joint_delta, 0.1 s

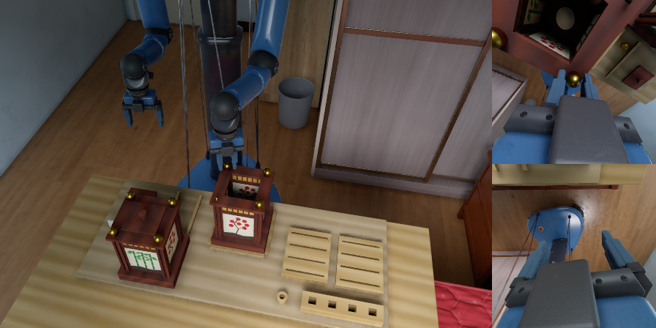R joints 2 -19 128 0 -109 -3, 310 -225 984, 0 0 -100, 0 -100 0, 94. L joints -19 18 91 0 -109 29, 515 65 1002, 0 0 -100, 18 -98 0, 31. Torso joints 827. Base. Camera 1407 152 1940, -69 -2 -72, -3 100 0

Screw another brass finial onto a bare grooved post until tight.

L500500500500500522469 B500500500
